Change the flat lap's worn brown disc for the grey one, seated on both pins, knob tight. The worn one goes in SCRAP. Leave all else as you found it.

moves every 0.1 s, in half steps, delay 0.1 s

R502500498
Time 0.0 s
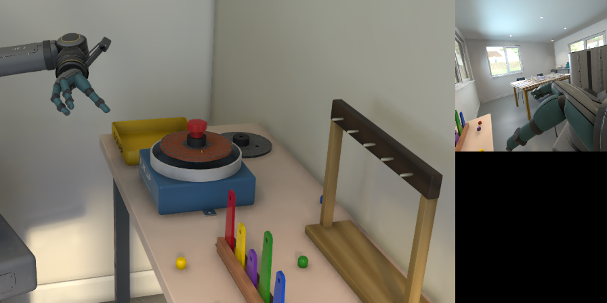C523 R439626589560548436442471424081t513490603i518589604m503590605e351628617

B504502494
B514506479
B527511462
B536514449
B539515444
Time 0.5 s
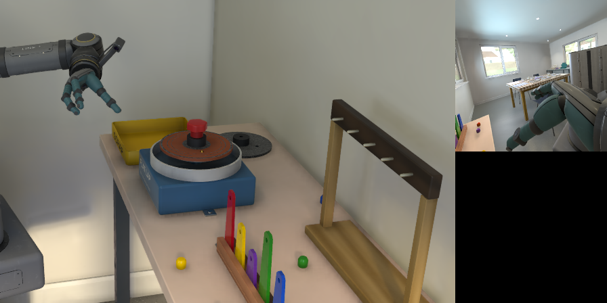C523 R446626590555548432436471429081t513490603i518589604m503590605e358628623

B535513448
B526510462
B513505481
hold
hold
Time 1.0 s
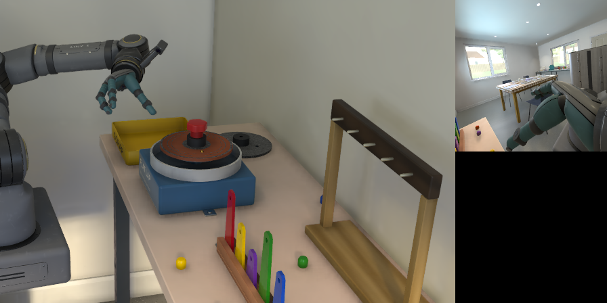C523 R459627591545548425427471438081t513490603i518589604m503590605e379628637

hold
hold
hold
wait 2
R502494498e500494500
R502480498e500480500
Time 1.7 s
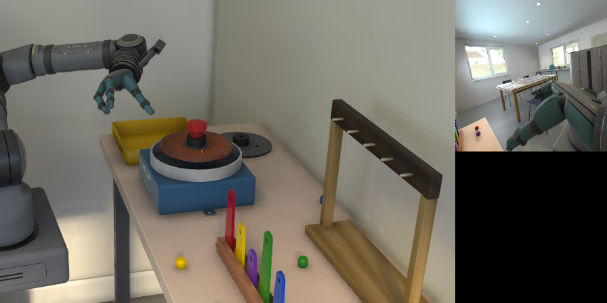C523 R458626590545548425427471438081t513490603i518589604m503590605e378628637

R502462498e500462500
R502446498e500450500
R502436498e502444500
R502438498e502444500
R502444498e500446500
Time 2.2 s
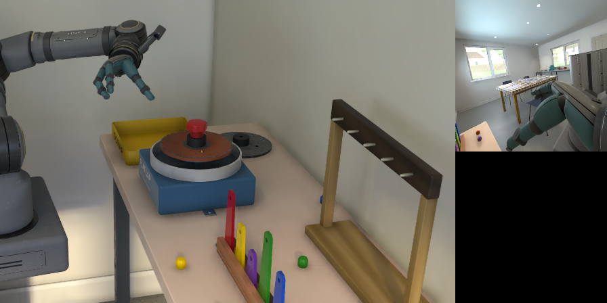C523 R458617590545548425427471438081t513490603i518589604m503590605e379620637

R502448498e500446500
R502446500e500446500
R502452500e500448500
R502464498e498456500
hold
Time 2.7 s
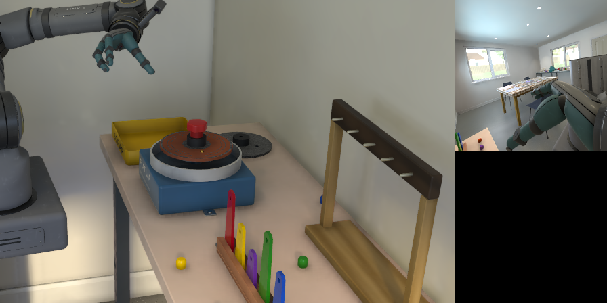C523 R458605590545548425427471438081t513490603i518589604m503590605e379608637

hold
hold
hold
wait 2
R506498500502496502500
R512498503506490504500
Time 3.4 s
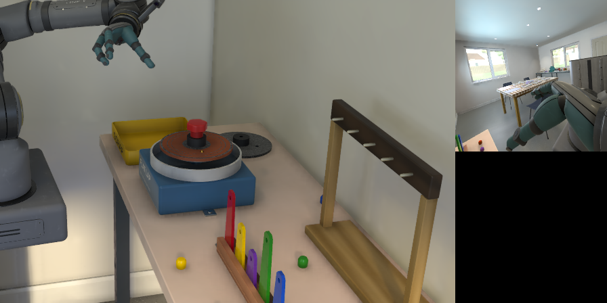C523 R458603590545548425427471438081t513490603i518589604m503590605e378605637

R523498509512480507500
R533498516521470509500
R544496526527458512500
R552494537531446516500
R561490549535434518500
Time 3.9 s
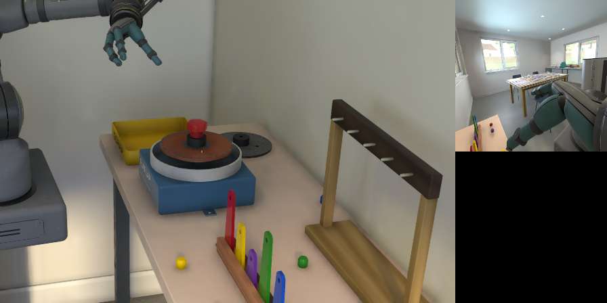C523 R464603594554558440441475423081t513490603i518589604m503590605e376599633

R566484562539424516500
R566478576543418514500
R561466585545414509500
R553454585545416507500e498412398
R540440574546424505500e509414383
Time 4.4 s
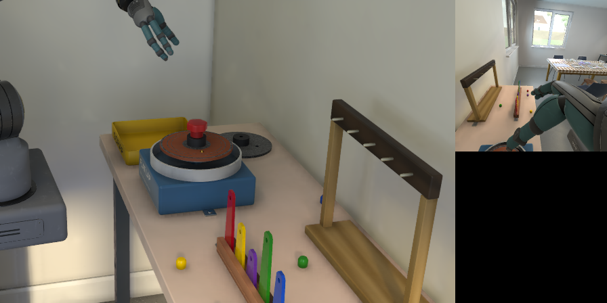C523 R478600611565576497496499400081t513490603i518589604m503590605e372581619

R527438551545438507500e523420374
R515450519539458514500e537434378
R514474493529474520500e552448389
R517500479520486529500e565462406
R525528475510492535500e580472423
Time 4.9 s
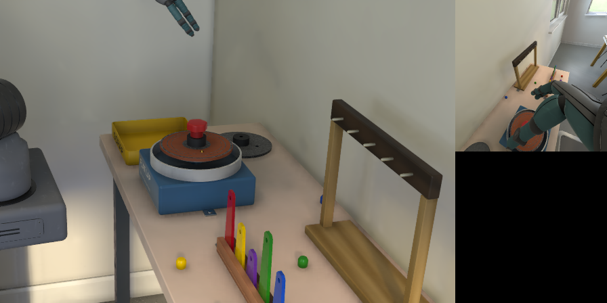C523 R483588622550573547537531412081t513490603i518589604m503590605e378565592

R529550478500496538500e591480445
R531572486492498539500e596488466
R530584496484498539500e595498489
R526592503476498537500e593504509
R522592507470498532500e586512525
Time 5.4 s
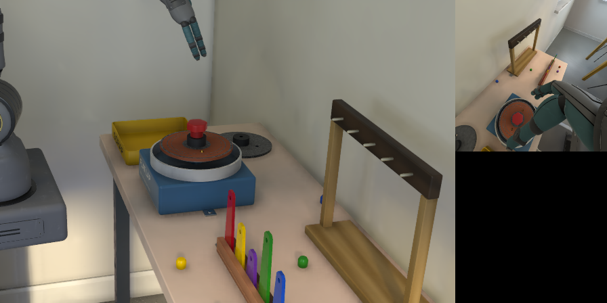C523 R488600618525584548529541414081t513490603i518589604m503590605e398560581

R515590511466498528500e574516538
R509582514463498522500e561520547
R505570514463496518500e549520551
R503558512465496512500e535522552
R501546510466496508500e525520551
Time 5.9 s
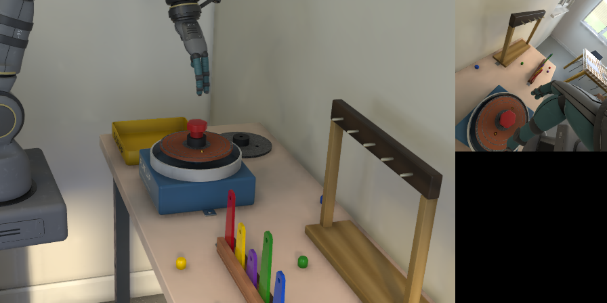C523 R491620620505597525523523405081t513490603i518589604m503590605e415564589

R499536510470498504500e517520545
R498526508476498503500e512516537
R498518506482498501500e508512528
R500510504488498501500e503508518
hold
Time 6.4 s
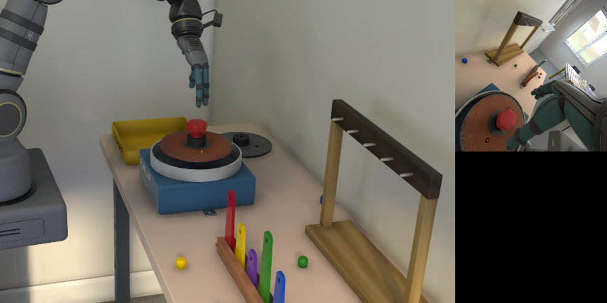C523 R490628621500600503525503403081t513490603i518589604m503590605e419568599

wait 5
R502498498
hold
hold
hold
R500518498t500504501i500497501m500496500
R500534498i500495501m500495500
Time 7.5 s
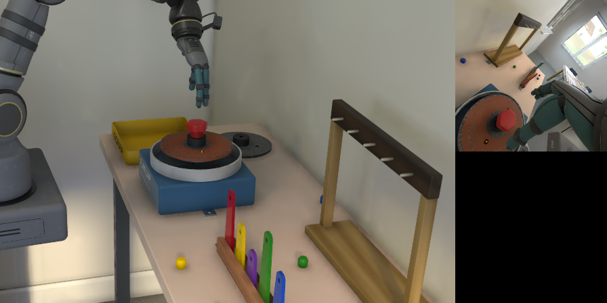C523 R490629621500600500525500403081t513490603i518589604m503590605e419569600

R500542498t500504501m500495500
R500536498t500505500i500495500m500495500
R500522498t500506501i500498501m500499500
Rt500519502i500489502m500494501
Rt500504501i500497500m500498500
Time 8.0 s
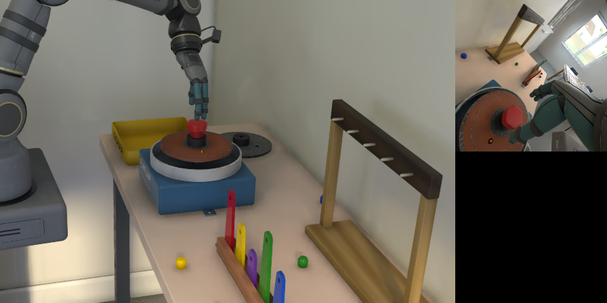C523 R490636621500600500525500403073t513498605i518583606m503583605e420569601

R502500498t500515500i500489500m500494500
Rt500492498i500506498m500500499
Ri500505499m500501500
Rt500489499
hold
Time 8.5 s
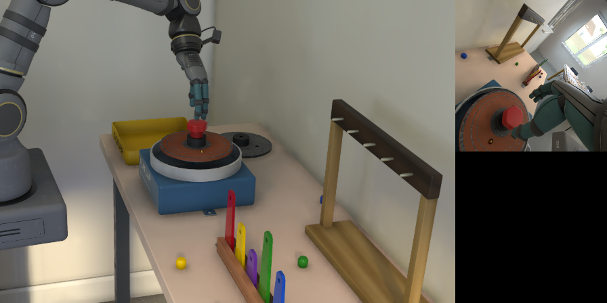C523 R490636621500600500525500403066t513501605i518580606m504580605e420569601

hold
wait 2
R502510506t500504500i500496500m500495500
R503522510
R503536510t500504500i500496500
R502542506t500504500i500496500m500495500
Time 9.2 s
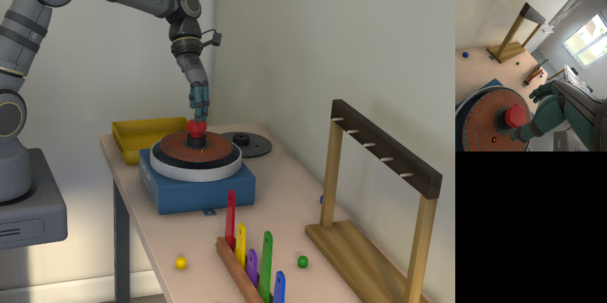C523 R491639622500600500525500403064t513501605i518577605m504577605e421570602

R502538500t500504500i500495500m500495500
R502528500m500495500
R500516498t500504500i500495500m500495500
Ri500495500m500495500
Rt500504500i500495500m500495500
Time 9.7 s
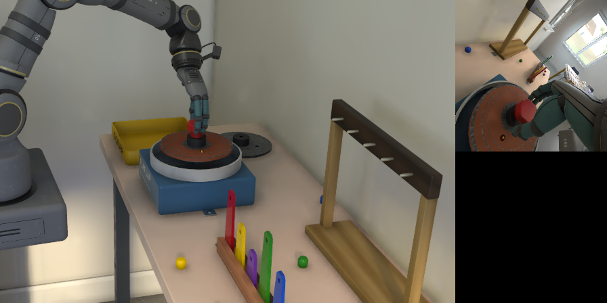C523 R491646623500600500525500403052t513506605i518571605m504570606e422572604

R502498498500498500500t500504500i500495500m500495500
Rt500504500i500495500m500495500
Rt500504500i500495500m500495500
R500500500t500504500i500500499m500499500
Rt500504500i500501500
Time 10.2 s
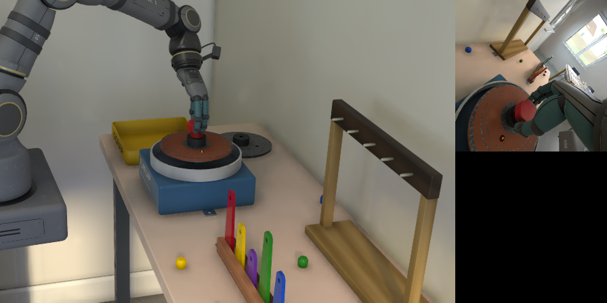C523 R491646622500600500526500403041t513511605i518565606m504564606e422571603

Rt500504500
Rt500505499m500500499
R502500500500496500500t500505500
R502500500500492500500t500505499i500496499m500497499
R502500498500482500500t501517496i500488498m500492498
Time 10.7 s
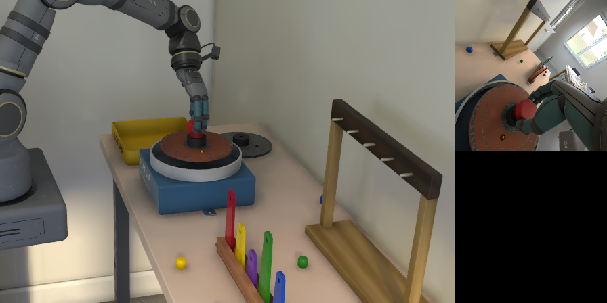C523 R491646623500600500527500404039t513515605i518567606m503566605e422571603

R502500498500472500500t502528491i500480496m500488497
R500498498500454500500t503531489i499479495m500487496
R502498498500434500500t502531489i499479495m501487497
R502498498500410500500t501524493i499484497m501490498
R502498498500392500500t501522494i500485497m501491498
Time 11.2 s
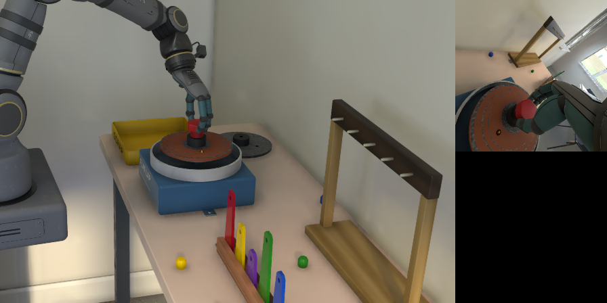C523 R491646623500600500558500418035t513517604i517565605m503564605e418568599

R502498498500382500500
R500500500500380500500
R502498500500392500500t502526492i499484496m501490497
R500500500502406500500t502529491i499482496m501489497
R500500500502416500500t502527491i499483496
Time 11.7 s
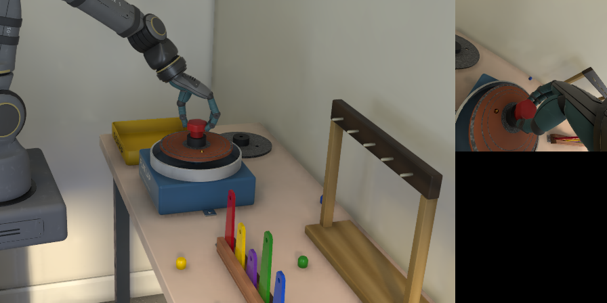C523 R491646622500600499600500492035t513516604i518564605m503564605e407562585

R502500500502424500500t501523494i499486497m501491498
R502500500500432500500t502524493i499485497
R502500500500438500500t502527491i500483496m501489497
R502500500498438500500
R502500502500430500500
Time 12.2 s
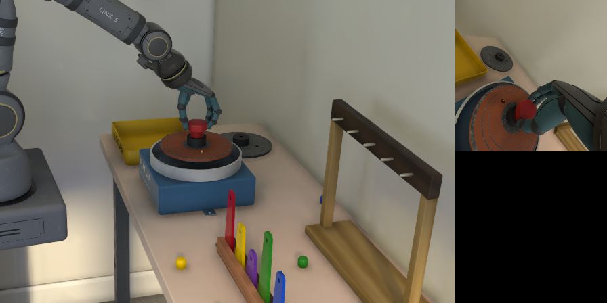C523 R490646622499600500589501546035t513516604i518564605m503564605e405561581

R502500502500420500500t503530490i499481496m500488497
R502498502502412500500t503531489i499480495
R502498504502398498500
R502498504502386498500t503528491i499483496m501490497
R502498504502378500500t503531490i499482496m501489497
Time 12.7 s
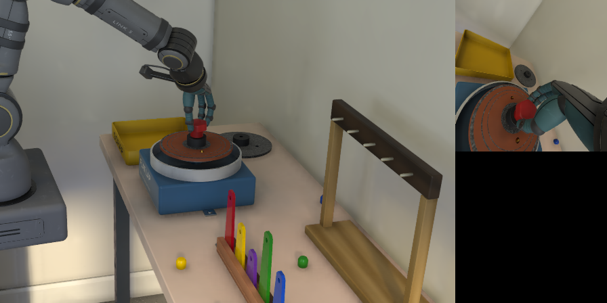C523 R491646622500600500542500591035t513516604i518564605m503563605e413563583

R502498504500376500500t503533489i499481495
R500498502500376500500t502533488
R500498502500376500500
R500498502500376500500
R500500502500376500500
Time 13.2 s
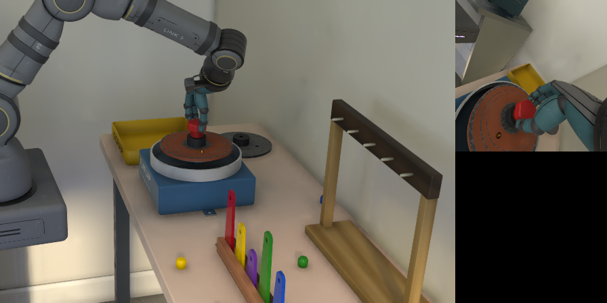C523 R491646622500600500449500586035t514516605i519563605m503563605e432572586

R500498502500376500500
R498498502498376500500
R498498502498376500500e531554550
R498498502498386500500
R500498502498424500500
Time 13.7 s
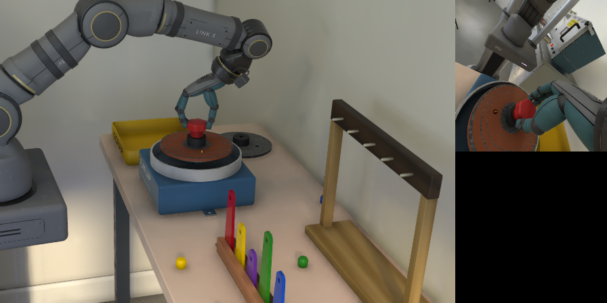C523 R491646622500600501400500508035t514516604i519563605m503563605e445585594

R500498502498464500500
hold
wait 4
Rt500523494i498486497m501492498
R498498500500502498500t500507499i499496500m500498500
R500498500498510498500t500499500i500501500m500501500
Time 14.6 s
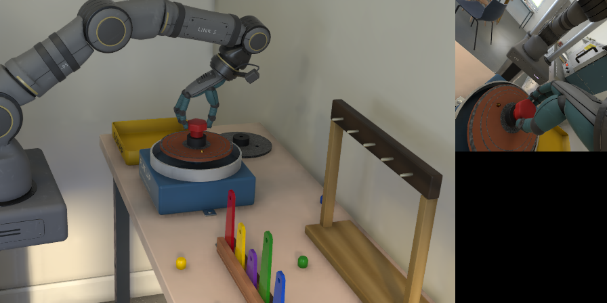C523 R491645622499600500401499484035t514516604i519564605m503563606e446589598

R500500500498522498500t500499500i501501500m500501500
R500500500498548500500t500499500i501502500m500502500
R500500498500576500500t500498500i500502500m500502500
R500498498500604500500t500493500i499506500m500506500
R500498498500620500500t500493500i499507500
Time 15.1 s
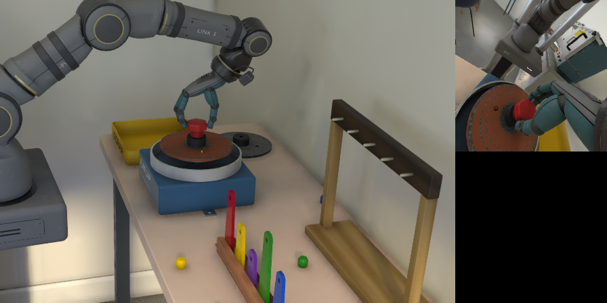C523 R491646623500600500401500510041t513513605i519566605m503565606e446586595

R500498498500630500500t500495500i499504500
R500498498500632500500t500499500i499500500e432432470
R502498498500634500500t500501500
R502498500500632500500
R500500498500632500500
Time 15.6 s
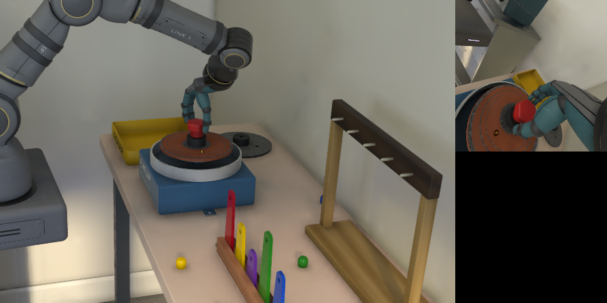C523 R491645623500600500454500589051t513507605i518571606m503570606e433573587

R500500498500632500500
R500500498500632500500
R500500498500628500500
R500500498500608498500
R502500498500584498500
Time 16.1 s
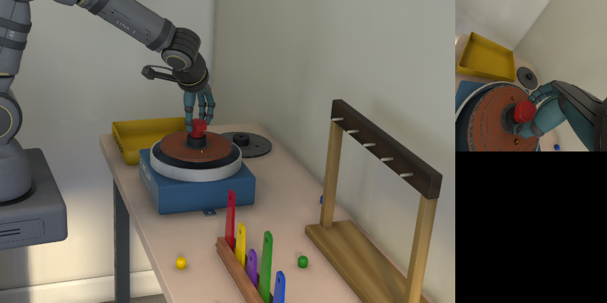C523 R491646622499600500553501585050t513508605i518571606m503571606e412562583

R502500500500568498500
R502500500500562500500
R502500502500560500500
R502498502502560500500
R504498500500560500500
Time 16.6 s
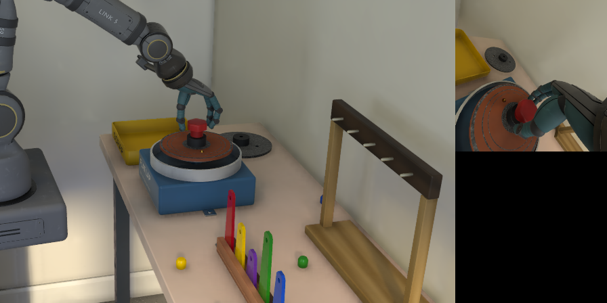C523 R490646622499600499591501542050t513508605i518571606m503571606e405561581

R504498500500562498500
R504500498500570498500
R504498498500592498500
R504498498500616500500
R504498500500630498500
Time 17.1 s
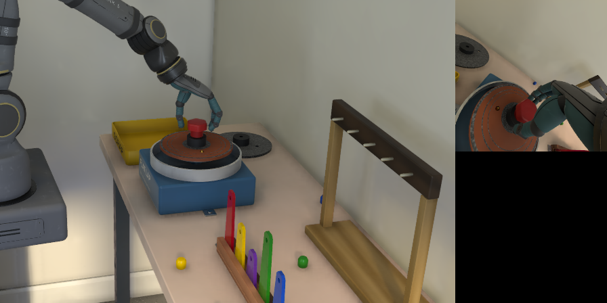C523 R490646622499600500600501490050t513508605i518571606m503571606e407561585

R502500500500634498500
R500500500498634500500
R500500500498634500500
R500502498498634500500
R500502498500632500500
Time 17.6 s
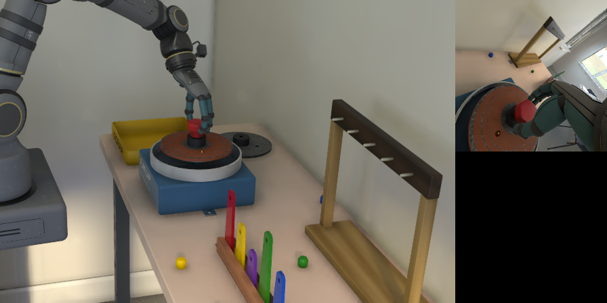C523 R491645623500600500543500410050t513508605i518571606m503571606e420569600

R500500498500632500500
R500500498500632502500
R500500498500632502500
R502498498500618502500
R502498498500576500500
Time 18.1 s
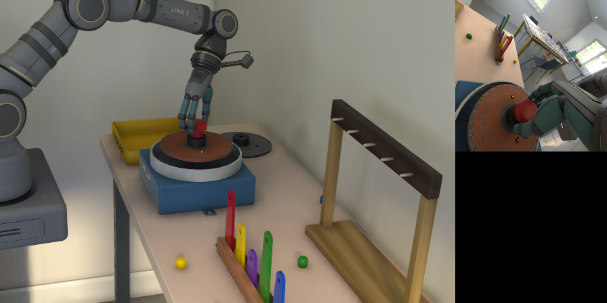C523 R491646623500600500443500418050t513508605i518571606m503571606e436584609

R502498498500534500500
hold
hold
Rt500501500m500498500
R500500498500496500500t500505500i500496500m500495500
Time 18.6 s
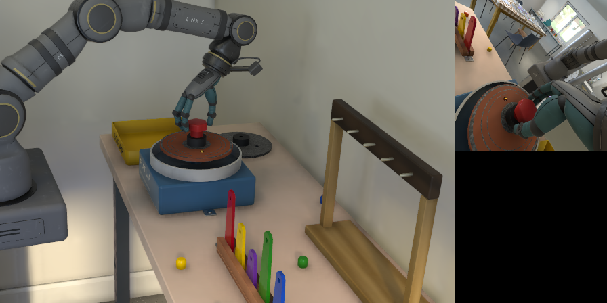C523 R491646623500600500419500441050t513508605i518571606m503571606e440588608

R500500498500488500500
R500498500500476500500i500496500m500494500
R500498500502452500500t500504500i500495500m500494500
R500498500502426500500t500504500i500495500m500494500
R500498498500398500500t500504500i500499500m500499499
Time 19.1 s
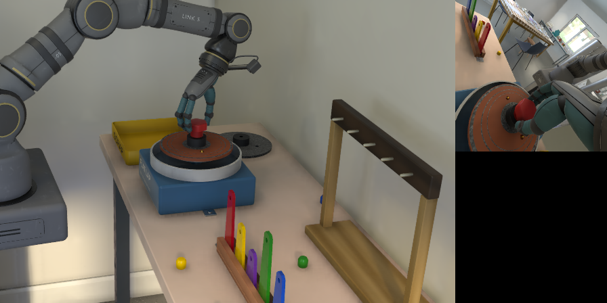C523 R491646623500600500432500426039t513513605i517566606m503564606e439587609

R502498498500380500500t500502500i500498500m500497499
R502498500500370500500t500509498i500493499m500495498
R502498500500368498500t500516497i500488498m501493498
R502498500500366498500t501518496i500488498m501492498
R502498500500366498500t501518496i500487497m501491498
